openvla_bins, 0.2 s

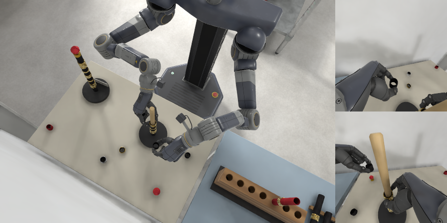R -68 45 1070, 39 73 56, -76 60 -26, 14, tips 15 26 124, 15 66 125, 7 45 62, -10 43 56, -22 42 51. L -42 137 983, -59 -2 81, 49 -81 33, 10, tips 15 -29 124, 16 -64 126, 6 -44 64, -10 -41 58, -22 -41 52. Base. Camera 1202, 4 -36 -93

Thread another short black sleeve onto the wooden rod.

128 128 129 128 128 128 0 127 121 129 127 134 130 128 128 128 128 128 128 128 128 128 139 103 102 128 128 128 0 128 128 128 128 128 128 128 127 127 127 127 127 128 128 128 128 128 128
